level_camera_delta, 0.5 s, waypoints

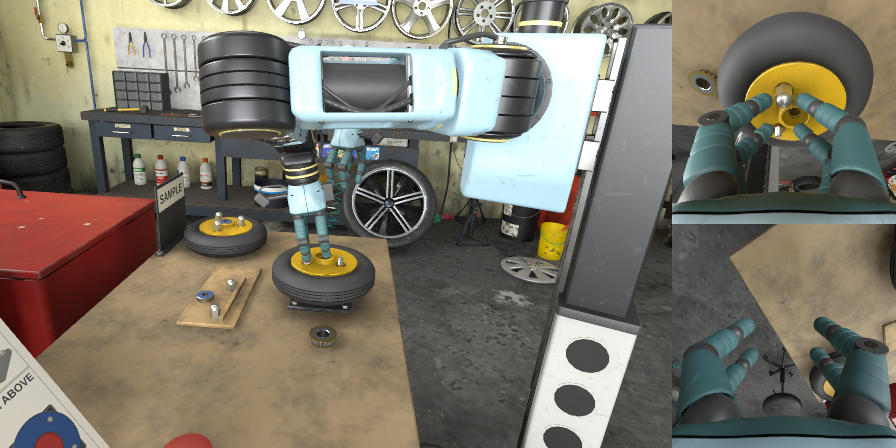R 36 256 1047, 0 100 0, -49 0 -87, 58, tips 18 -37 131, 19 37 131, -19 37 131, -19 -37 131. L -21 318 747, 20 98 2, -6 -1 100, 22, tips 19 19 131, 19 -19 131, -19 -19 131, -19 19 131. Base. Camera 426, 2 34 94, 100 -5 0

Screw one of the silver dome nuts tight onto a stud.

R500499499500500500501t500499500i500500500m500500500r500499500 L492507513504382494500t500499500i500500500m500500500 B501500500
